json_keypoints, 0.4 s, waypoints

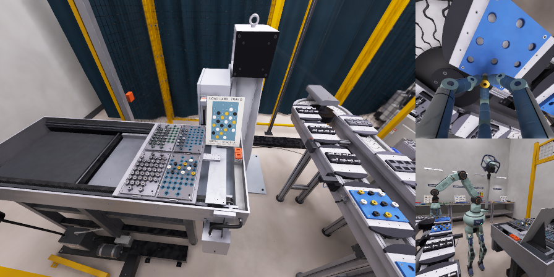R 95 -500 55, 0 0 -100, 100 -7 0, 13, tips 0 -14 145, 13 7 145, -13 7 145. Base. Camera 54 211 626, 75 1 -66, 2 -100 0
{"arm": {"points": [95.7, -500.2, 175.0, 78.9, -498.5, 55.1, 111.7, -501.0, 54.9], "thumb": [0.0, -14.1, 145.1], "index": [13.0, 7.4, 145.0], "middle": [-12.5, 6.8, 145.2]}, "base": [0.0, 0.0, 0.000]}

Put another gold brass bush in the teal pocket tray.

{"arm": {"points": [124.3, -465.7, 205.7, 113.9, -465.0, 85.8, 133.9, -465.8, 85.7], "thumb": [0.0, 2.9, 136.1], "index": [-8.1, -5.6, 131.0], "middle": [9.6, -5.1, 130.2]}, "base": [0.1, -0.1, 0.000]}
